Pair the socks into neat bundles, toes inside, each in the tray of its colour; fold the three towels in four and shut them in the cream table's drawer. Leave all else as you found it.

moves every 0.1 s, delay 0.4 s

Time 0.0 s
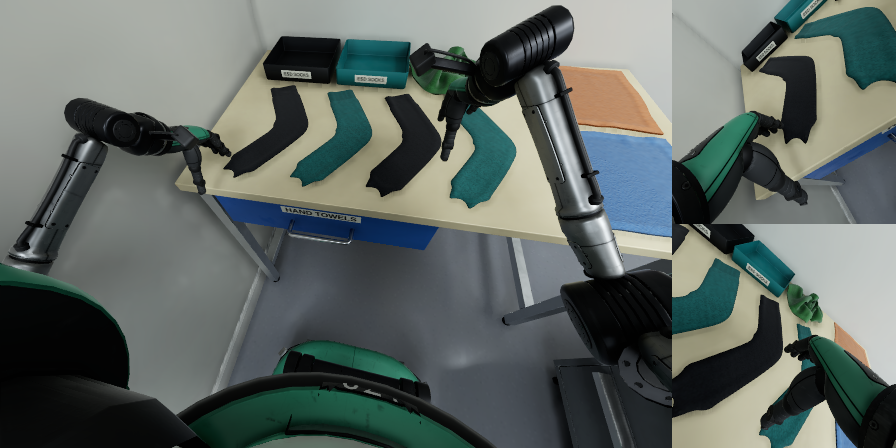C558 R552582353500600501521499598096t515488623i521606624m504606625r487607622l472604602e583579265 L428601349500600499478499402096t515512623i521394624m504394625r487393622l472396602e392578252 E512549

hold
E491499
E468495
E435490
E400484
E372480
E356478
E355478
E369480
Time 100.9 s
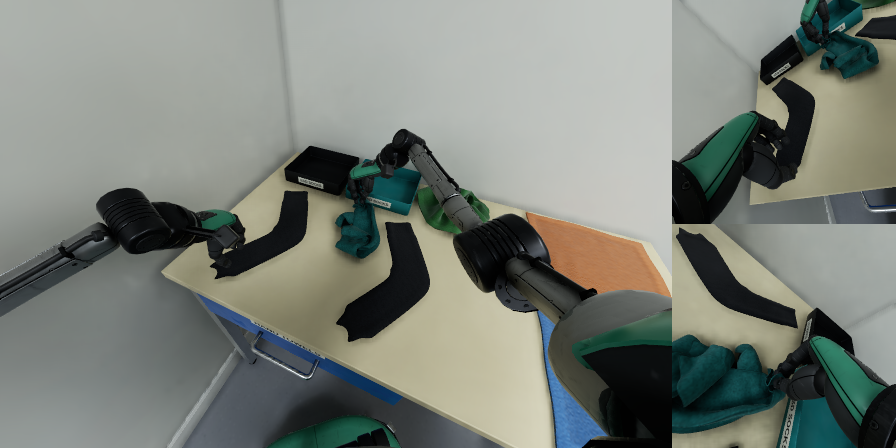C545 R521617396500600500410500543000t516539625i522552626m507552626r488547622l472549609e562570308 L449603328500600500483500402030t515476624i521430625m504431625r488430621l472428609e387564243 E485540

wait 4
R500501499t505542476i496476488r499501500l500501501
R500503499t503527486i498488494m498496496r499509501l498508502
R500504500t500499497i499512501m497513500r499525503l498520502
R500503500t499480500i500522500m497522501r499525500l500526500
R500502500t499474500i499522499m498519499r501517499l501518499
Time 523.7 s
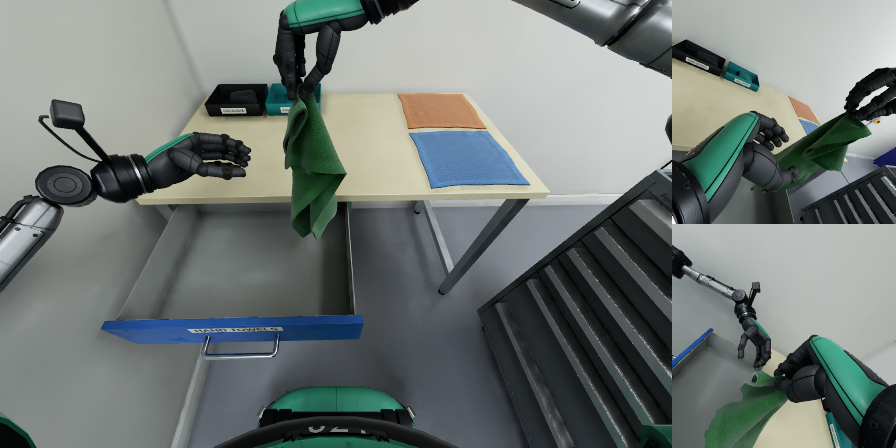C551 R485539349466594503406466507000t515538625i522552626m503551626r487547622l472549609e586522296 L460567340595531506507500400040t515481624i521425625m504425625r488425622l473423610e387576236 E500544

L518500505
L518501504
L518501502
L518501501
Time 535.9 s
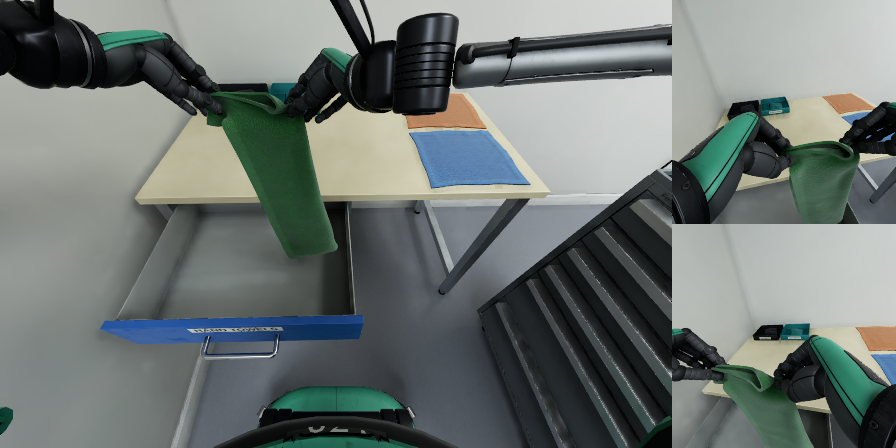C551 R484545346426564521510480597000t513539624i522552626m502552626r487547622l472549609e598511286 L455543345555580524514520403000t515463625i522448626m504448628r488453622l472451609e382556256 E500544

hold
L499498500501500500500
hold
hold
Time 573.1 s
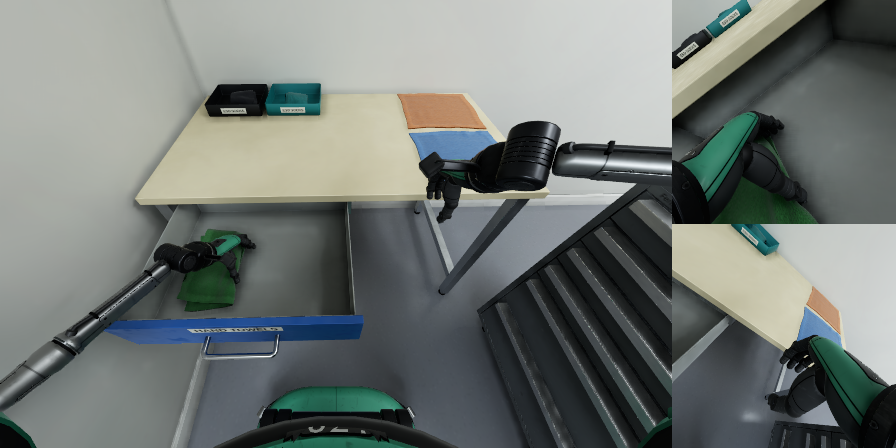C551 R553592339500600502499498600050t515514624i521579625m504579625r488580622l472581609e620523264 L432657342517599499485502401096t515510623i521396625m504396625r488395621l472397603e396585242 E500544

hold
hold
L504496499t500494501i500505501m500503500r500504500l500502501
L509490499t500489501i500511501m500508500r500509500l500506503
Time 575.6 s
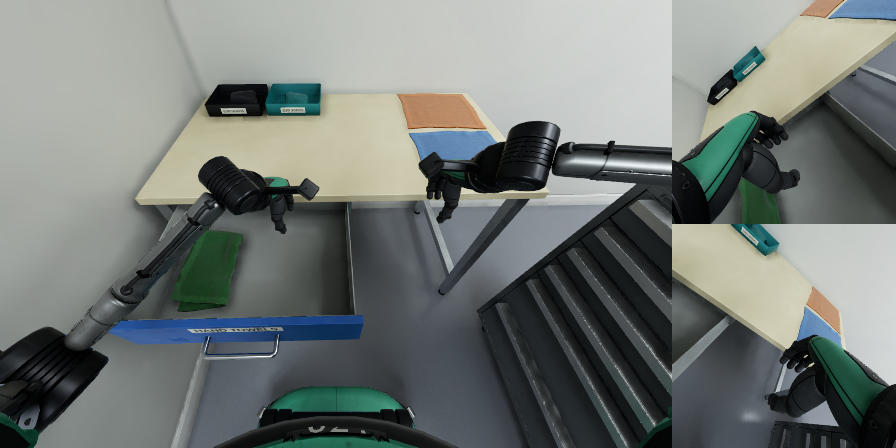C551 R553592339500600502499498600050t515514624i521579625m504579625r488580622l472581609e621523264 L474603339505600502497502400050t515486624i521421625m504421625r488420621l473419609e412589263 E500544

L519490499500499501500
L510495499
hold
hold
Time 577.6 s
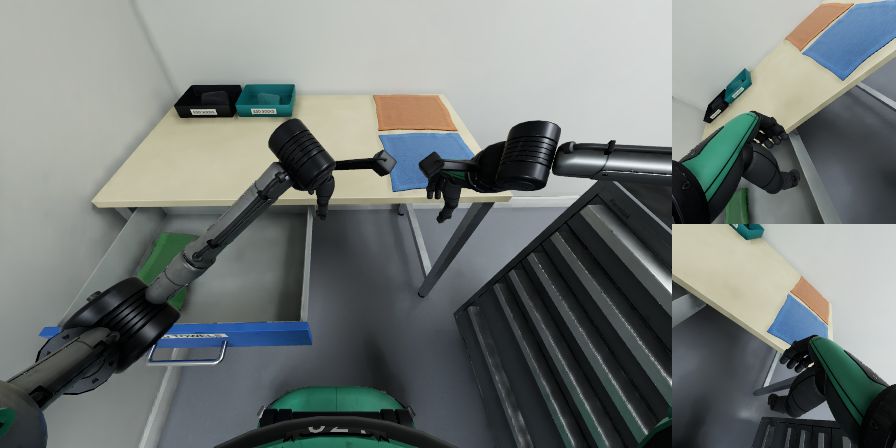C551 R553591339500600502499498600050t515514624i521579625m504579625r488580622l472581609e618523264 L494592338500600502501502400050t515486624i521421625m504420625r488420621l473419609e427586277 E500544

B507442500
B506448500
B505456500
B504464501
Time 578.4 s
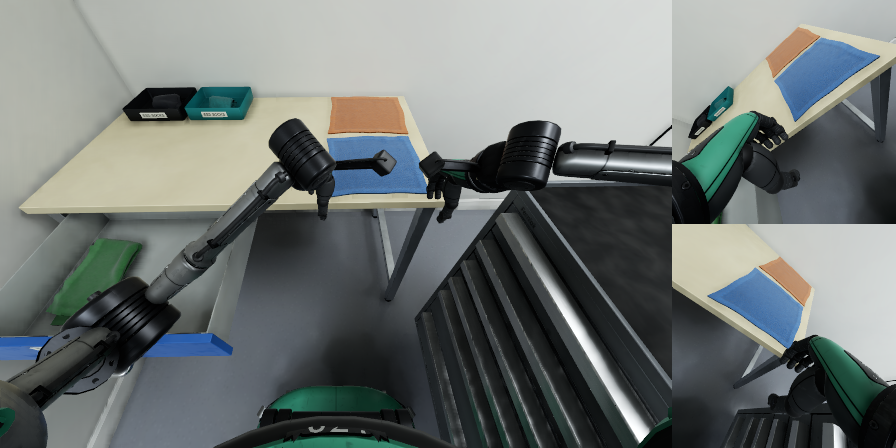C551 R553592339499600502499498600050t515514624i521579625m504579625r488580622l472581609e618523263 L494592338499600502501502400050t515486624i521421625m504420625r488420621l473419609e427586277 E500544

B508500500
B514501500
B520500500
B526500500
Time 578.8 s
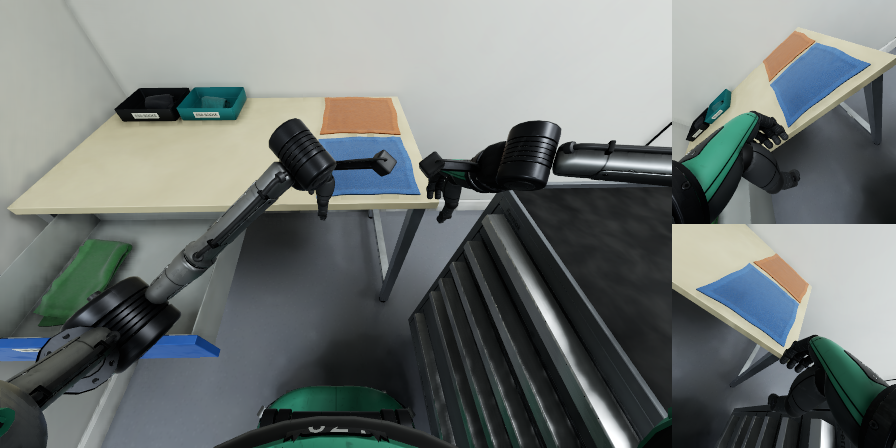C551 R553592339499600502499498600050t515514624i521579625m504579625r488580622l472581609e620523264 L494592338499600502501502400050t515486624i521421625m504420625r488420621l473419609e429586277 E500544

B531499500
B534500500
B537500500
B540500500
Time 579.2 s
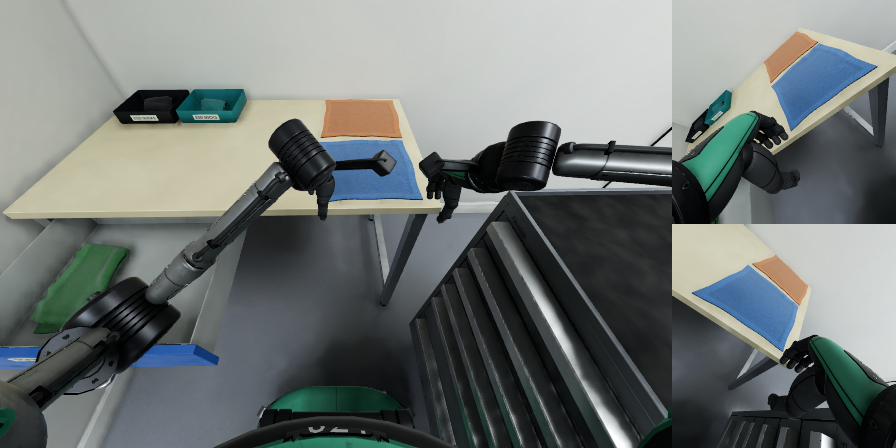C551 R553591339500600502499498600050t515514624i521579625m504579625r488580622l472581609e620523263 L494592339499600502501502400050t515486624i521421625m504420625r488420621l473419609e430586276 E500544

B543500500
B544500500
B545500500
B544500501
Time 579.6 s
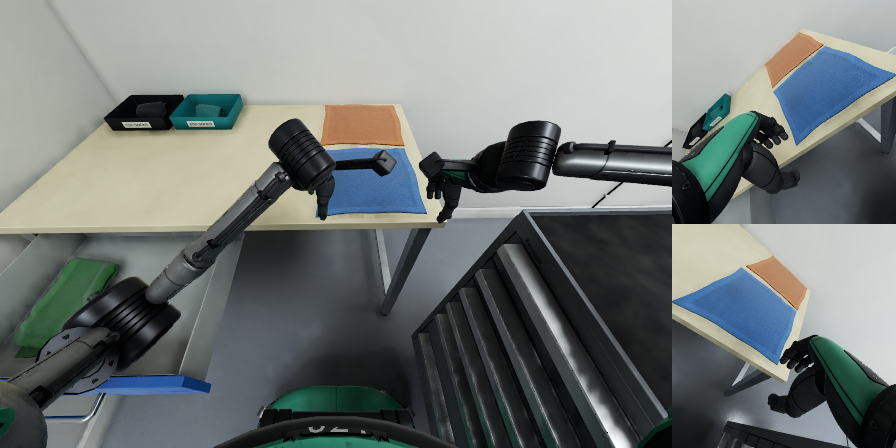C551 R553591339500600502499498600050t515514624i521579625m504579625r488580622l472581609e620523262 L494592339499600502501502400050t515486624i521421625m504420625r488420621l473419609e430586276 E500544

B543500501
B540500500
B537500500
B534500500
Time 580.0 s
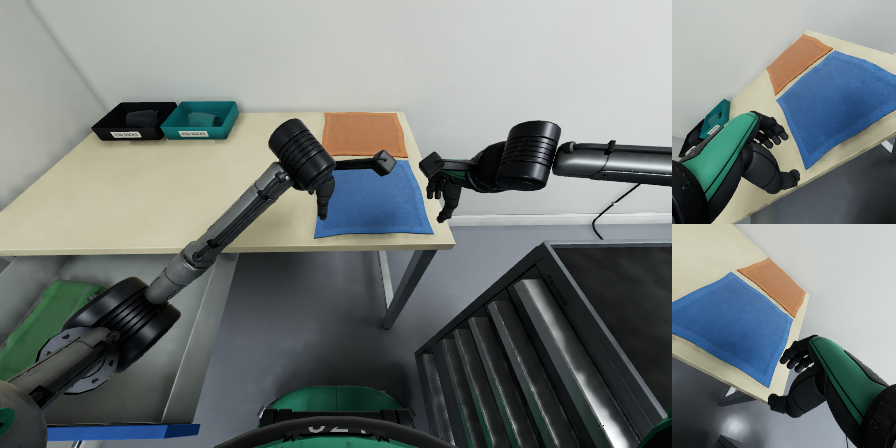C551 R553592339500600502499498600050t515514624i521579625m504579625r488580622l472581609e621523261 L494592338499600502501502400050t515486624i521421625m504420625r488420621l473419609e430586275 E500544

B530500500
B526500500
B520500500
B514500500
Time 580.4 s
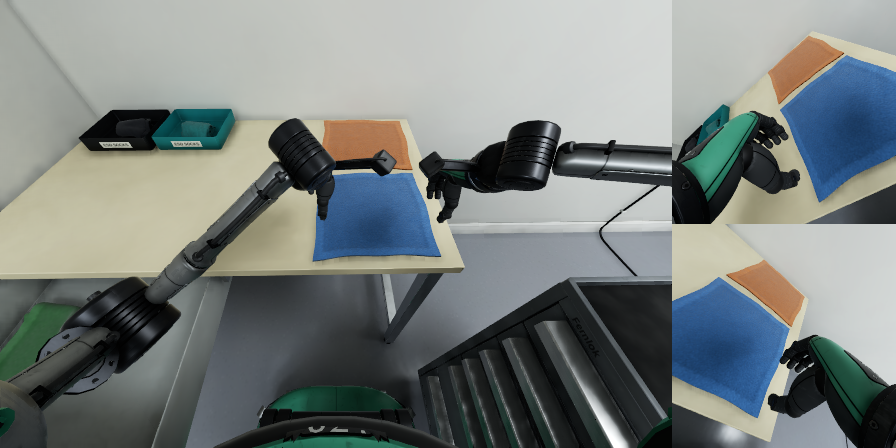C551 R553592339500600502499498600050t515514624i521579625m504579625r488580622l472581609e620523262 L494592338499600502501502400050t515486624i521421625m504420625r488420621l473419609e430586275 E500544

B508500500
hold
hold
hold
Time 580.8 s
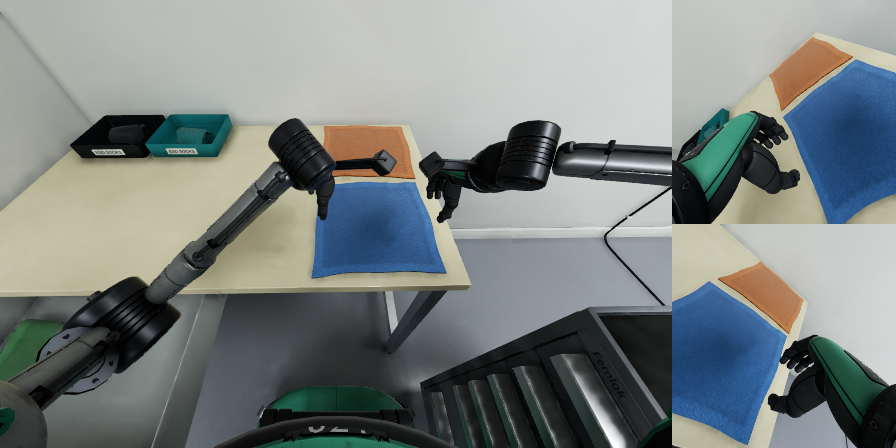C551 R553592339500600502499498600050t515514624i521579625m504579625r488580622l472581609e621523263 L494592338499600502501502400050t515486624i521421625m504420625r488420621l473419609e430586276 E500544

hold
hold
R501503505 L500503504
R502507509 L500507508
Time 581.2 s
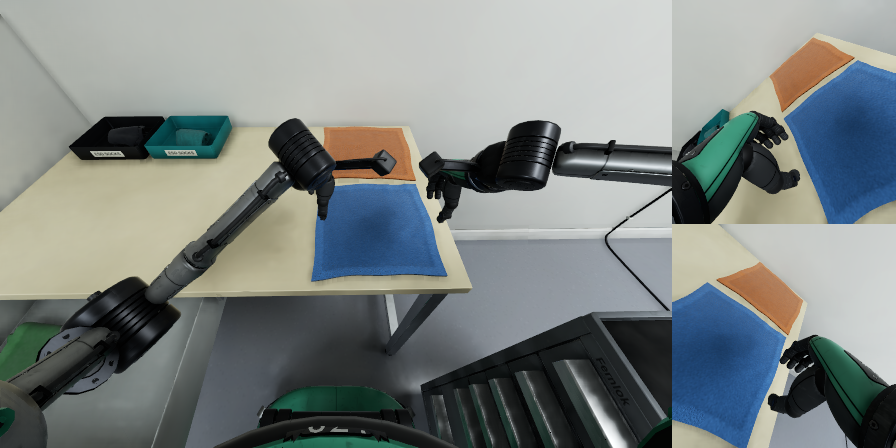C551 R553592339500600502499498600050t515514624i521579625m504579625r488580622l472581609e621523264 L494592338499600502501502400050t515486624i521421625m504420625r488420621l473419609e430586278 E500544

R503512515500499500500 L500512513500499500500
R504516519500498500500 L501517517
R505521522500498500500 L501523518500498500500
R505526520500498500500 L501527517
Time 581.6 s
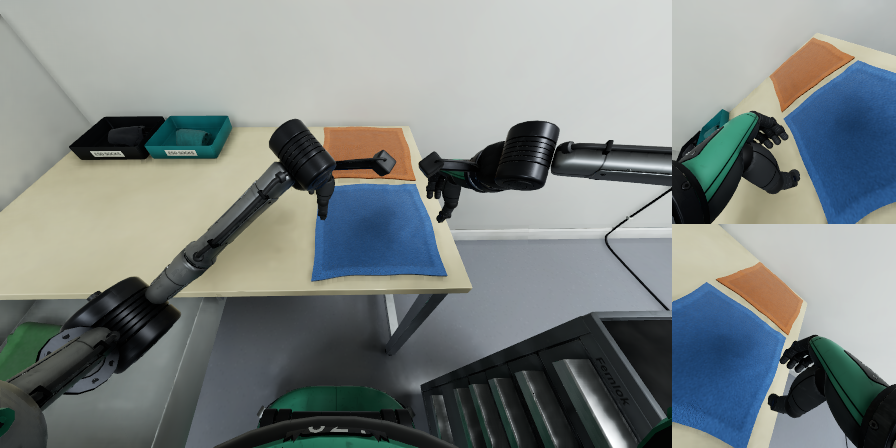C551 R553592340500600502499498600050t515514624i521579625m504579625r488580622l472581609e620523264 L494592339499600502501502400050t515486624i521421625m504420625r488420621l473419609e430586277 E500544

R503529516 L500529513500498500500
R502529511e492507513 L500530510
R502527507 L500529506
R501525504501499500500 L500527503
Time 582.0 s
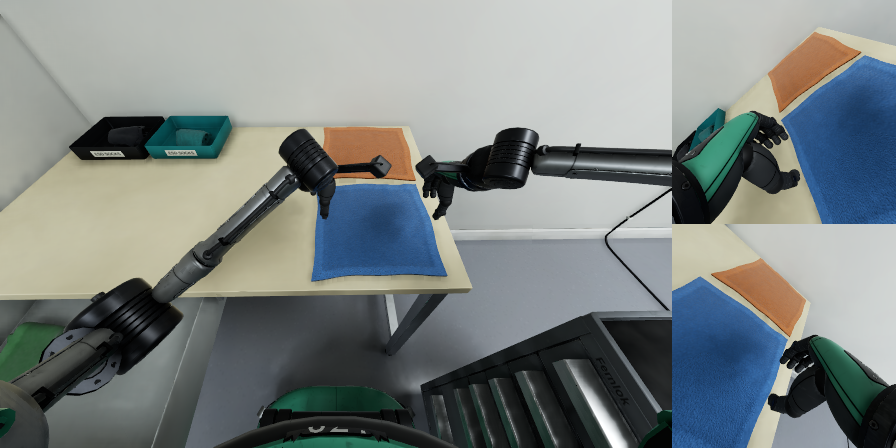C551 R555599348500600501497499600050t515514624i521579625m504579625r488580622l472581609e618524268 L494600346499600502503502400050t515486624i521421625m504420625r488420621l473419609e431586277 E500544

R500520502e498514503 L500520501
R500515500e499513502 L500515500
R501507500e500508500 L500507500
R500504499
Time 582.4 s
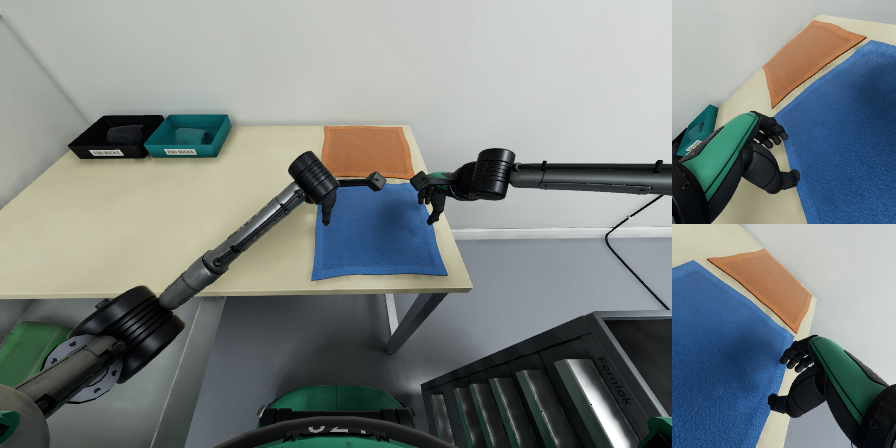C551 R555610352500600501496499600050t515514624i521579625m504579625r488580622l472581609e615527273 L494611349499600501504501400050t515486624i521421625m504420625r488420621l473419609e431588275 E500544

hold
hold
hold
R500503500 L500503500
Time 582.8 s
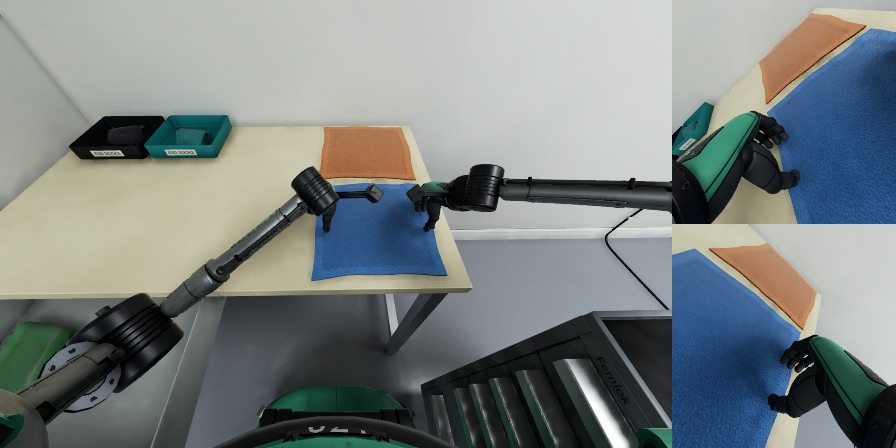C551 R556616352500600502495498600050t515514624i521579625m504579625r488580622l472581609e614532275 L494617350499600501504501400050t515486624i521421625m504420625r488420621l473419609e431590273 E500544

R500507500 L500507500
R500510500 L500510500
R500509500 L500510500
hold
hold
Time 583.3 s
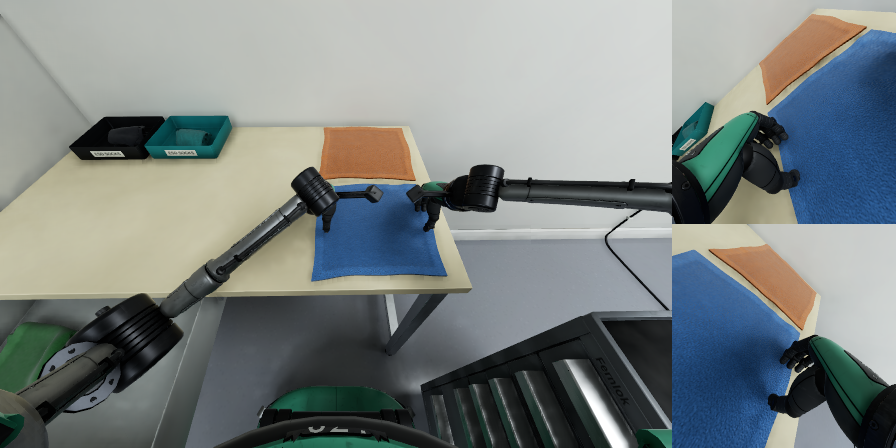C551 R555617353499600502496498600050t515514624i521579625m504579625r488580622l472581609e614532275 L494618350500600502504502400050t515486624i521421625m504420625r488420621l473419609e431590273 E500544

L500500500
hold
Lt500500501
Rt500501500m500501500
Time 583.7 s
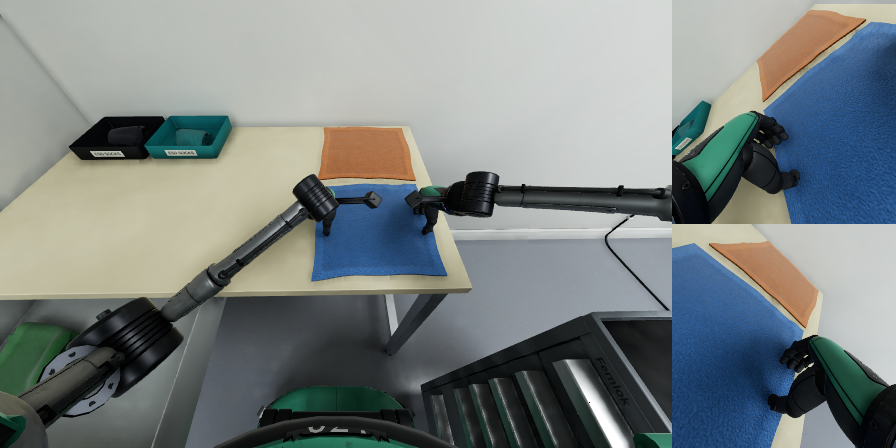C551 R555620353499600502495498600050t515514624i521579625m504579625r488580622l472581609e614534276 L494621350500600502504502400050t515486624i521421625m504420625r488420621l473419609e431591272 E500544

hold
R500502500 L500501500
R500503500 L500502500
hold
Rt500501501
R501503500
Lt500501499
Rt500501500m500501501
L500503500t500502499
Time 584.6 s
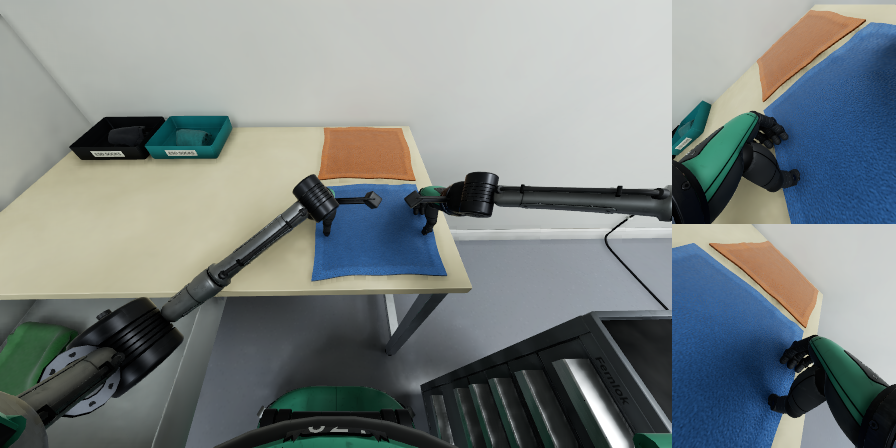C551 R555620353499600502496498600050t515514625i521579625m504579625r488580622l472581609e614534276 L494621350500600502504502400049t515485625i521421625m504420625r488420621l473419609e431591272 E500544

hold
L500503500
Lt501501501
Lm500500501
hold
Rm501501500 Lt501502501
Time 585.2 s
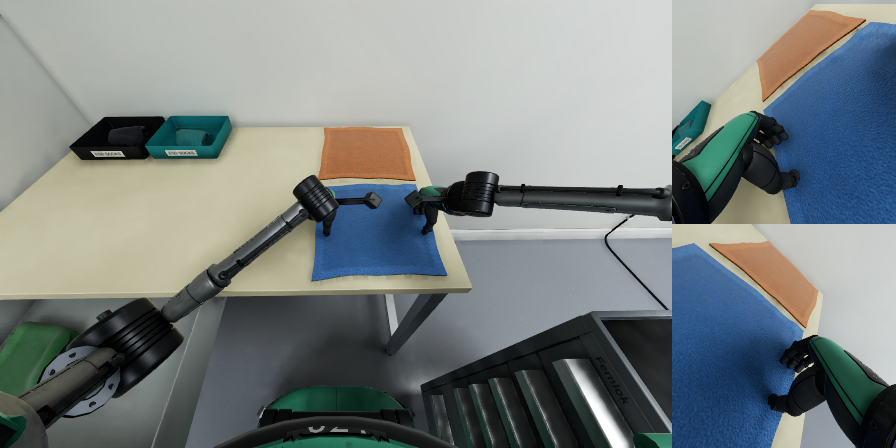C551 R555620353499600502496498600050t515514625i521579625m504579625r488580622l472581609e614534276 L494622350500600502504502400050t515486624i521421625m504420625r488420621l473419609e431591272 E500544

Rt500503499i500497500m500497500r500497500l500498500 Lt500498500i500503500m500503500r500503500l500502500
Rt500505500i500495500m500495500r500495500l500495500 Lt500496500i500505500m500506500r500505500l500504500
Rr500495500 Lt500495500i500505500
Rt500505500i500495500m500495500r500495500l500495500 Li500505500m500506500r500505500l500504500
Rt500505500i500495500m500495500r500495500l500495500 Lt501495500i500505500m500506500r500505500l500504500
Ri500495500m500495500r500494500l500495500 Li500505500m500506500l500504500
Rt500505500i500495500m500495500r500494500l500495500 Lt501495500i500505500m500506500r500504500l500504500
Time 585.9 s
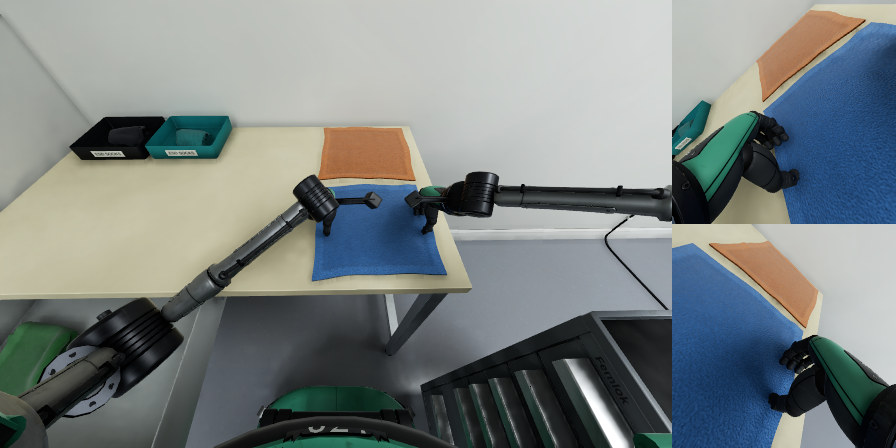C551 R555620353499600502496498600045t515516624i521576625m504576625r488576622l472578609e614534276 L494621350500600502504502400045t514484624i521424625m504424626r488424621l473421609e431591272 E500544

Rt500505500i500495500m500495500r500494500l500495500 Lt500495500i500505500m500506500r500504500l500504500
Rt500506500i500495500m500495500r500494500l500495500 Lt500495500i500505500m500506500r500504500l500505500
Rt500506500i500495500m500496500r500494500l500495500 Lt500494500i500506500m500506500r500504500l500505500
Rt500506499i500495500m500496500r500494500l500495500 L499504501t500494500i500506500m500506500r500504500l500505500
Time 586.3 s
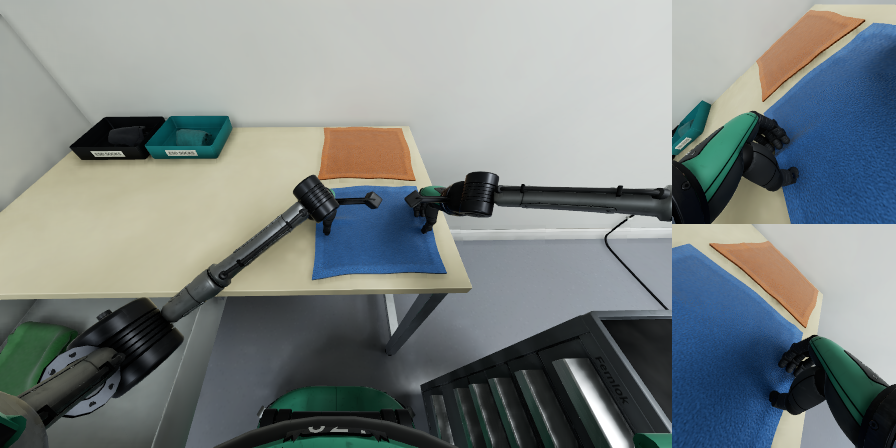C551 R555620353499600502495498600037t515519625i521571625m504571625r488570622l472572609e614534276 L494621350500600502504502400036t515481624i521430625m504431626r488429621l473426609e431591272 E500544

Rt500507499i500495500m500496500r500494500l500495500 Lt501494500i500506500m500506500r500504500l500505500
Rt500506500i500495500m500496501r500494500l500495500 L499504501500500500500t501494500i500506500m500506500r500504500l500505500
Rt500505500i500495500m500496500r500494500l500495500 Lt501493500i500506500m500506500r500504500l500506500
Rt500505500i500495500m500496500r500494500l500494500 Lt500493500i500506500m500506500r500504500l500506500
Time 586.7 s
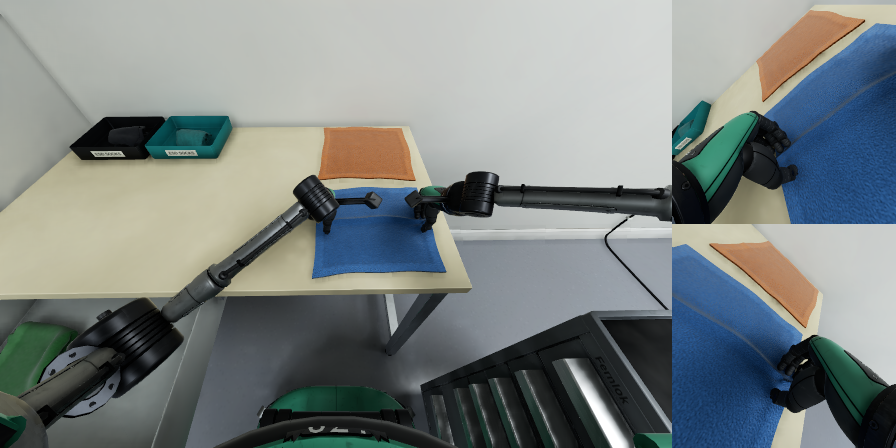C551 R555620353499600502495498600027t515523625i521565625m504565625r488563622l472566609e614534276 L494621350500600502504502400026t514477625i521436626m504438626r488434621l472432609e431591272 E500544

Rt500506500i500494500m500495500r500494499l500494500 Lt500493500i500506500m500506500r500504500l500506500
Rt500506500i500494500r500494499l500494500 Li500507499m500507499r500504500l500506500
Rt500506500i500494500m500496500r500494500l500494500 Lt500497499i500508499m500507499r500504500l500506500
Rt500507499i500494499m500495500r500496500l500494500 Li500508498r500504500l500506500
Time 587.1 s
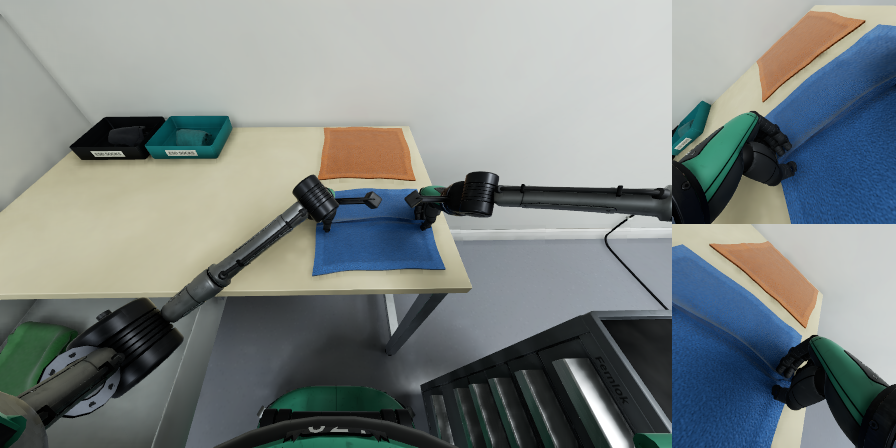C551 R555620353499600502495498600017t515528625i521560626m504560625r488555622l472560609e614534276 L494621350500600502504502400014t515472625i521443626m504444626r488439621l472438609e431591272 E500544

Rt500503499i500493499m500495500 Lt502479494i499510496m501506497r500508500l500506500
Ri500496499m500495500 Lt504464486i498517492m501509494r500509500
Ri499498499m500494499 Lt506453477i498522488m501512492
Rm500494499
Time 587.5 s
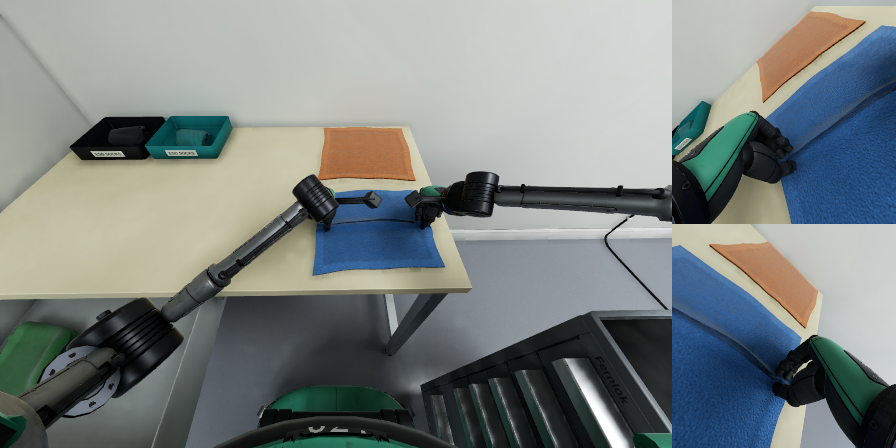C551 R555620353499600502495498600008t515532625i521554626m504556625r488549622l472553610e614534276 L494621350500600502504502400008t515471625i521447626m504449627r488444621l472446610e431591272 E500544

Rt501511497i499494498m500498498 Li496523488
Rt503526491i499486495m501495497 Li497525488
Rt505539482i498478490m501491495
Rt506543478i497476488m501489494
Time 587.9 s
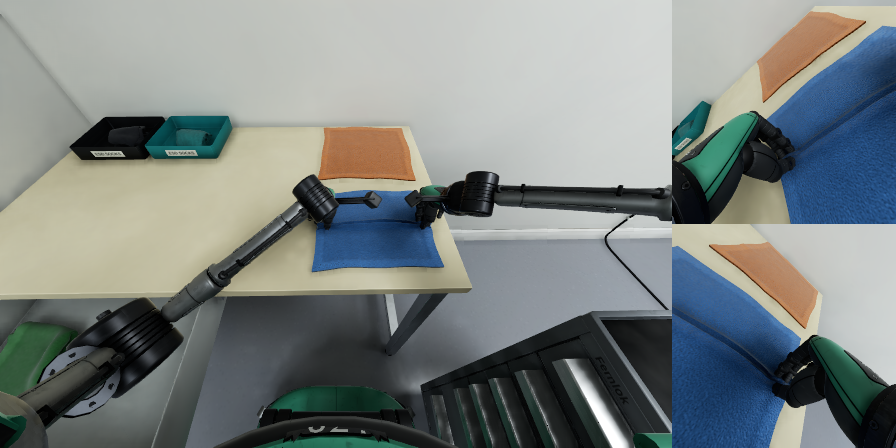C551 R555620353499600503495497600006t515531625i521552626m504551626r488547622l472549609e614534276 L495621350500600502504502400002t516465624i522448626m506449626r488452622l472451610e431591272 E500544

Lt505458477m497514492
Rt506542477i497475487m501488494
Rt506542477 Li497525487
Ri496474487 Lm498515492
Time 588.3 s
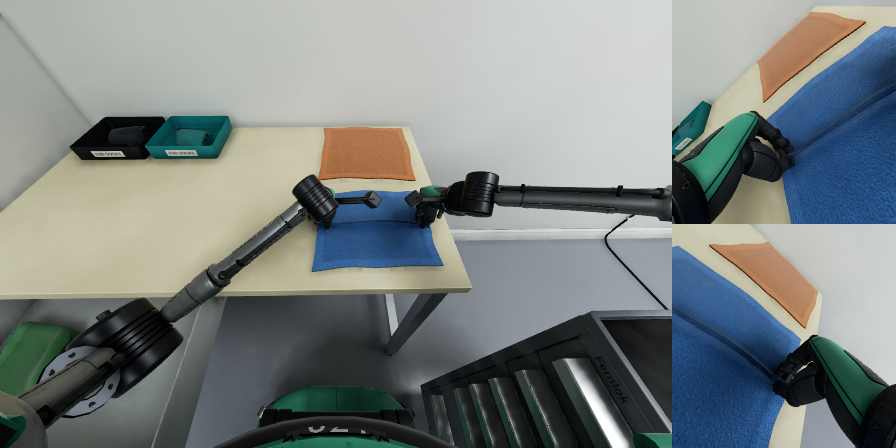C551 R555620353499600503495497600003t515534625i522552626m504551625r488547622l472549609e614534276 L494621350500600502504502400002t516465624i522448626m508449626r488453622l472451610e431591272 E500544

Rt506542477m503488494
Rt507543477 L499505500
Li497526487
hold
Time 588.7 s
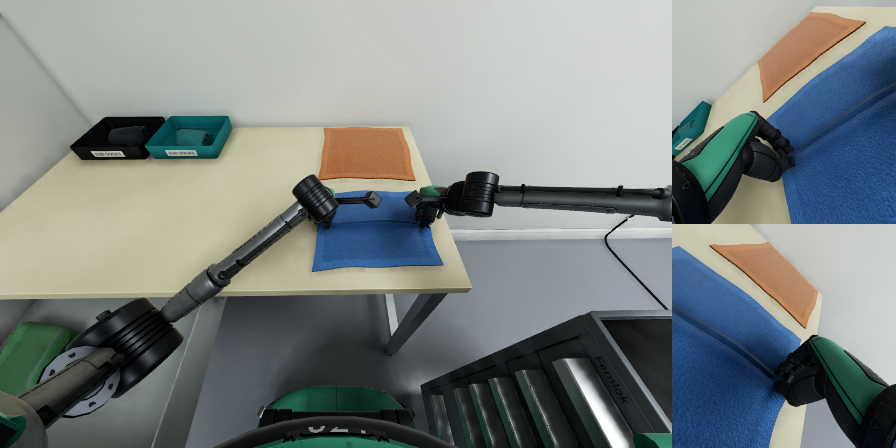C551 R555620353499600503495497600002t514534624i521552626m502550625r488547622l472549609e614534276 L494621350500600502504502400002t516465624i521448626m507449626r488453622l472451610e431591272 E500544

Ri496473486m502487493
L499505500t506457477
hold
hold
Lm501515492
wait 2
Lt506456476m503515492
